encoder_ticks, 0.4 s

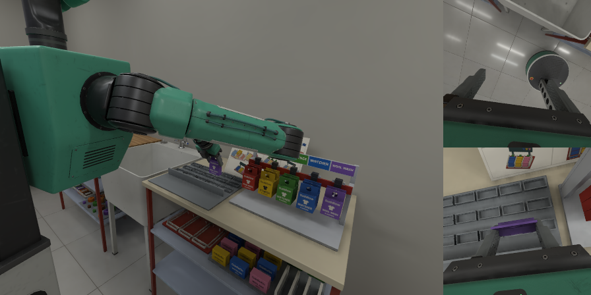R joints 69 51 -87 124 -144 84 90, 566 -230 142, 56 -13 -82, -24 -97 -1, 61. L joints 110 90 -86 117 102 -111 29, 401 502 375, 0 0 -100, 0 -100 0, 110. Torso joints 737. Base. Camera -276 -592 481, 89 35 -28, 38 -92 6
2832,2633,1061,3458,412,3008,3069,61,3300,3074,1072,3377,3204,780,2376,110,737,0,0,2048

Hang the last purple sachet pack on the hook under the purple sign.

2793,2834,1056,3572,389,2925,3038,60,3300,3074,1072,3376,3204,781,2376,110,738,0,0,2048
